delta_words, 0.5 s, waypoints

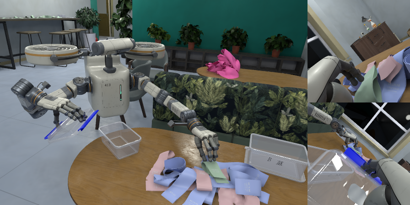R -319 421 772, 42 91 -7, 89 -42 -16, 96, tips 15 -22 118, 21 114 120, 4 113 123, -12 112 120, -28 104 102. L 234 520 694, 22 77 -60, -27 64 72, 40, tips 15 -19 124, 23 -74 125, 6 -74 125, -10 -40 66, -22 -39 60. Camera 566, 1 39 92, 100 -4 0

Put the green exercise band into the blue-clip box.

R right 0t497513503i500491503m501491502r501493502l500500500 L right 2 down 13 near 2 tipaway 0 open 1t500500500i500501500m500500500r500500500l501500499
